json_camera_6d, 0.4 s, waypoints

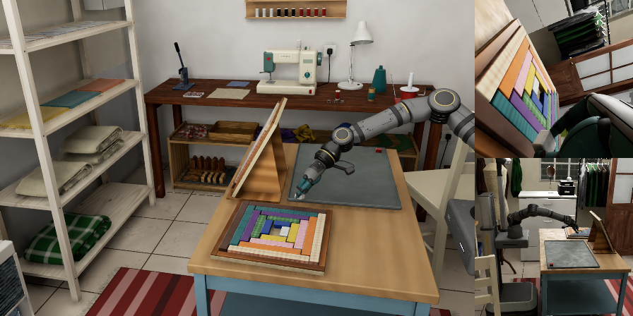R 195 112 1305, -44 80 40, -56 10 -82, 9, tips 13 25 104, 13 55 105, 5 38 52. Base. Camera 702, -3 -91 -40
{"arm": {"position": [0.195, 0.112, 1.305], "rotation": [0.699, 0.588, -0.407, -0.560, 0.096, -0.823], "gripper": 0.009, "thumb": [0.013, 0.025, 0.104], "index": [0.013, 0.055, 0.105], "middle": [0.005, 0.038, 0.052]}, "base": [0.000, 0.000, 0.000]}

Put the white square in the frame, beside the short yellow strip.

{"arm": {"position": [0.132, 0.156, 1.218], "rotation": [0.817, 0.514, -0.262, -0.351, 0.081, -0.933], "gripper": 0.000, "thumb": [0.014, 0.036, 0.101], "index": [0.014, 0.043, 0.101], "middle": [0.005, 0.037, 0.053]}, "base": [0.000, 0.001, 0.000]}
